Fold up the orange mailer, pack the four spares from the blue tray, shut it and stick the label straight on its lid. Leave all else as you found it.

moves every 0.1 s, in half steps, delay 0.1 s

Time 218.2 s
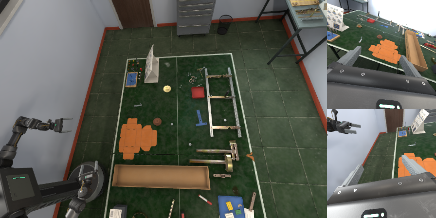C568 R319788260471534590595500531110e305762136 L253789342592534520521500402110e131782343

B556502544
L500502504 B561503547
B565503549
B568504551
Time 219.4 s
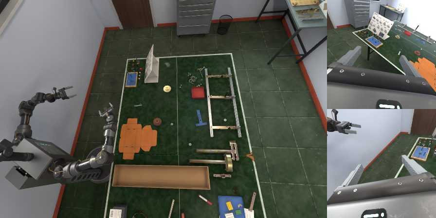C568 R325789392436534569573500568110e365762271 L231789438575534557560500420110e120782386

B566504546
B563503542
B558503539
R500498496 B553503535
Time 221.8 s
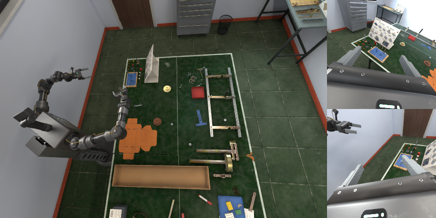C568 R362789418448534578583500555110e383762299 L276789480584534543546500411110e158783449

B508500413
B509500412
B509501410
L500500500 B508501408
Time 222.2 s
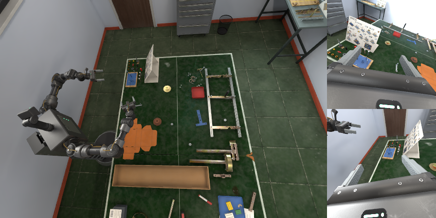C568 R387789385469534589594500533110e379762263 L318789465591534521523500403110e196782464

B508501407
L500498496 B509501409
B509501411
B509501411
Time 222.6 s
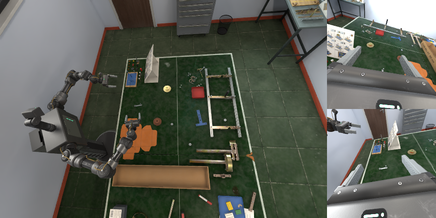C568 R404789339495534594600500505110e365762229 L361789435594534495495500400110e238782469

B508501415
R498498500 B508501420
L496498500 B508501423
B508501429
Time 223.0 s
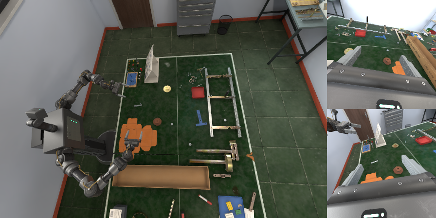C568 R408788306513534593599500486110e345762202 L385789408591534477475500403110e276782464

B507501435
B506501442
L498500502 B506501449
R498498502 B505502457
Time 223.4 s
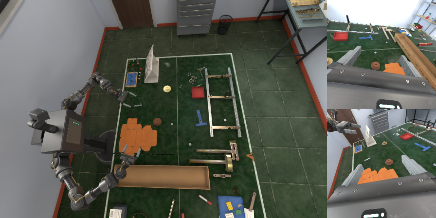C568 R407789277529534589595500469110e327762185 L401789382586534462460500409110e302782455

L498500504 B504502465
R500500504 B503502473
L498498504 B503502482
R500500504500498500500 B502502490
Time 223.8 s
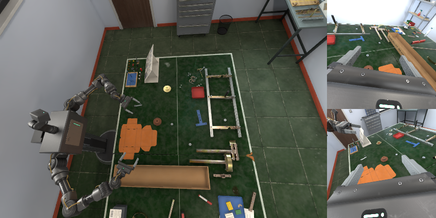C568 R404789263536534587592500461110e317762178 L407789368582534455452500412110e315783449

R500500504 L498500504
R500500504
hold
hold
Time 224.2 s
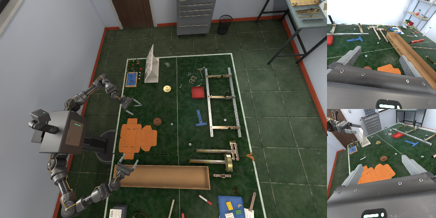C568 R404788262536534587592500461110e317762178 L407789368582534454451500413110e316783449

hold
hold
R482504553495504530495 L477506473497500528494 B500500500
R462508603490508558490 L452514450496498554488
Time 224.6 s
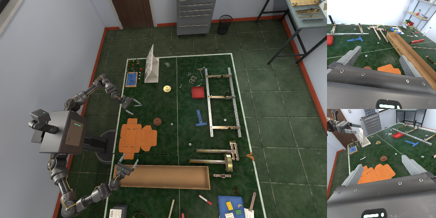C568 R404789265534537586592507460110e318761179 L406790366580539454451496413110e317781448

R443512628485512573500 L430520444498492568500
R432522615479516573493 L416534455503488570484e548412440
R418528599474520569500 L403548461504486568500e526402455
R405540583470524567494 L393564468508486566495e513400462
